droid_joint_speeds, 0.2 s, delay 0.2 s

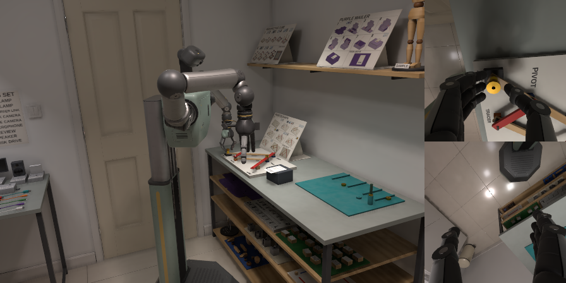R joints 163 60 -142 129 -84 33 55, 379 -346 374, 0 -1 -100, 0 100 -1, 126, tips 0 -75 145, 23 74 147, 0 74 147, -23 74 147. L joints 41 116 -98 97 -35 14 -80, 121 699 73, 1 0 -100, 92 40 0, 32, tips 0 25 145, 23 -23 146, 0 -25 147, -23 -24 147. Torso joints 791. Base. Camera 541 -1654 800, -21 94 -27, 98 21 -5

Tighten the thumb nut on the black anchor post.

[0.00, 0.00, 0.00, 0.00, 0.00, 0.00, 0.00, 0.00, 0.000, 0.000, 0.000, 0.000, 0.000, 0.000, 0.000, 0.000, 0.000, 0.000, 0.000, 0.000, 0.43, 0.05, -0.15, -0.02, -0.27, -0.09, 1.88, 0.74, 0.000, 0.000, 0.000, 0.000, 0.000, 0.000, 0.000, 0.000, 0.000, 0.000, 0.000, 0.000, 0.000, 0.000, 0.000, 0.00]
